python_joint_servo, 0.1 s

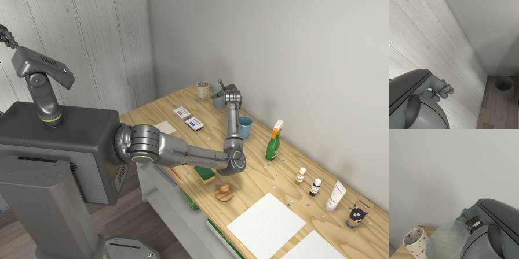R joints 24 46 89 48 -53 64, 775 -481 1037, 49 60 -63, 78 -63 0, 70, tips 17 11 148, 25 98 149, 5 99 149, -15 97 144, -33 95 130. L joints 23 135 124 119 -54 37, 444 405 1392, 0 0 -100, -100 0 0, 114, tips 18 13 147, 25 -124 148, 5 -124 149, -15 -125 145, -33 -123 122. Torso joints 789. Camera -589 -519 2015, 73 9 -68, 13 -99 1
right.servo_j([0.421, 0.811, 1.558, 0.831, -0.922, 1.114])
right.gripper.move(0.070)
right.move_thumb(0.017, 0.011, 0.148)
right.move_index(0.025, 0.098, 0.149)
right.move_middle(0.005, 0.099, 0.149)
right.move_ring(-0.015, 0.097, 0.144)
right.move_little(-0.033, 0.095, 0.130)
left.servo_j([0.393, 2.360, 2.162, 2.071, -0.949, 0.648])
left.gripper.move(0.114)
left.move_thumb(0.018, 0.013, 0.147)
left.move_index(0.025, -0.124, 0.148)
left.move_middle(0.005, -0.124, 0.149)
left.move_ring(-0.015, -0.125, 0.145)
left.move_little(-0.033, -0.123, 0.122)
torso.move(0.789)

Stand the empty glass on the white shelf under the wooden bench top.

right.servo_j([0.283, 0.903, 1.687, 1.099, -0.851, 1.008])
right.gripper.move(0.055)
right.move_thumb(0.018, 0.040, 0.144)
right.move_index(0.025, 0.083, 0.148)
right.move_middle(0.005, 0.090, 0.148)
right.move_ring(-0.015, 0.092, 0.144)
right.move_little(-0.033, 0.096, 0.130)
left.servo_j([0.391, 2.361, 2.162, 2.070, -0.948, 0.648])
